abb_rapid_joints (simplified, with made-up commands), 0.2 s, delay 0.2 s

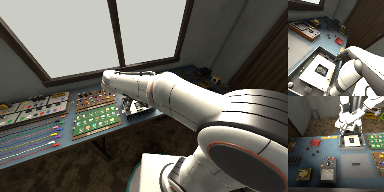R joints -48 0 113 -65 98 94, 435 221 98, 5 4 -100, 42 -91 -1, 136, tips 22 -16 175, 34 149 177, 9 149 178, -14 57 94, -30 55 85. Torso joints 338. Base. Head 4 45. Camera 21 163 606, 70 5 -71, 8 -100 0
MoveAbsJ [-48.3,-0.5,113.3,-64.6,98.3,93.9], v10, fine, tool0;
g_MoveTo 136.3;
Set_thumb [21.7,-15.8,175.0];
Set_index [33.9,148.8,176.9];
Set_middle [8.7,149.1,177.7];
Set_ring [-13.9,57.4,94.0];
Set_little [-29.9,55.5,84.6];
Set_torso [338.0];
Set_base [0.0,0.0,0.0];
Set_head [4.3,45.5];

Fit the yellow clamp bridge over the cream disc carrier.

MoveAbsJ [-47.2,-2.2,114.6,-65.2,97.0,91.6], v60, fine, tool0;
g_MoveTo 111.6;
Set_thumb [21.6,2.6,176.4];
Set_index [33.8,132.0,178.2];
Set_middle [8.6,135.5,177.7];
Set_ring [-14.0,57.5,93.2];
Set_little [-30.1,55.7,84.0];
Set_head [4.4,45.5];
